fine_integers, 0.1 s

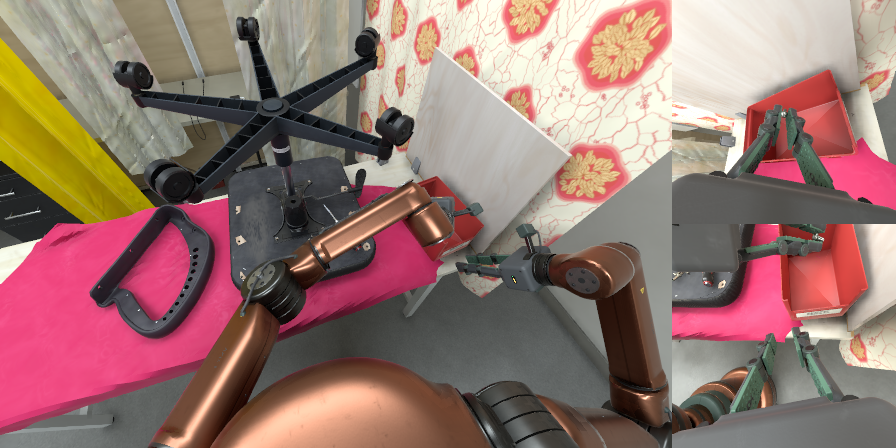R 368 -462 149, 56 19 -81, 28 -96 -3, 30. L 533 -496 173, 44 -69 -58, -69 16 -70, 11. Camera 175 -24 796, 54 -18 -82, -32 -95 0
36840,-46217,14937,-28559,-3907,-9273,3001,53290,-49616,17346,-14390,23741,-14307,1056

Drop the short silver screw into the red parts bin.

36838,-46220,14935,-28558,-3909,-9275,3000,53299,-49645,17117,-14466,23846,-14089,0
